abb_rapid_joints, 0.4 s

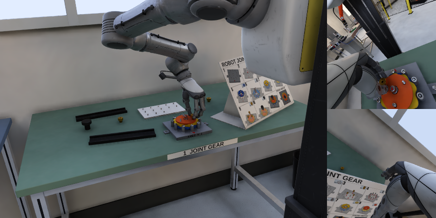R joints 46 89 -37 115 -108 66 -137, 559 -359 353, 0 0 -100, 100 0 0, 104, tips 9 -10 133, 25 112 135, 7 113 135, -11 113 131. L joints 68 39 -87 97 112 -72 -98, 482 98 71, 0 0 -100, 94 34 0, 18, tips 16 -34 134, 26 -68 136, 7 -69 136, -11 -43 71. Torso joints 882. Base. Camera -458 552 514, 88 -30 -37, -35 -94 -5
T_ROB_R: MoveAbsJ [46.3,88.6,-36.9,114.5,-107.8,66.0,-137.3], vmax, fine, tool0;
T_ROB_R: g_MoveTo 103.7;
T_ROB_R: Set_thumb [8.8,-10.0,133.1];
T_ROB_R: Set_index [24.9,112.3,134.9];
T_ROB_R: Set_middle [6.5,112.7,135.3];
T_ROB_R: Set_ring [-11.4,113.1,131.3];
T_ROB_L: MoveAbsJ [67.7,39.0,-87.2,97.4,112.2,-71.6,-98.5], vmax, fine, tool0;
T_ROB_L: g_MoveTo 18.3;
T_ROB_L: Set_thumb [15.8,-33.7,134.2];
T_ROB_L: Set_index [25.8,-67.9,135.6];
T_ROB_L: Set_middle [6.7,-68.6,135.6];
T_ROB_L: Set_ring [-11.0,-43.3,71.0];
Set_torso [881.7];
Set_base [0.0,0.0,0.0];

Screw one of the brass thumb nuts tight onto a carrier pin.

T_ROB_R: MoveAbsJ [46.3,88.6,-36.9,114.6,-107.7,66.0,-137.3], vmax, fine, tool0;
T_ROB_R: Set_thumb [8.8,-9.9,133.1];
T_ROB_R: Set_index [24.9,112.2,134.9];
T_ROB_R: Set_ring [-11.4,113.1,131.4];
T_ROB_L: MoveAbsJ [71.0,32.9,-90.5,94.9,109.5,-83.1,-116.3], vmax, fine, tool0;
T_ROB_L: g_MoveTo 0.0;
T_ROB_L: Set_thumb [21.1,-75.2,113.7];
T_ROB_L: Set_index [22.0,-45.2,126.4];
T_ROB_L: Set_middle [5.8,-47.2,125.3];
T_ROB_L: Set_ring [-11.0,-43.3,66.2];
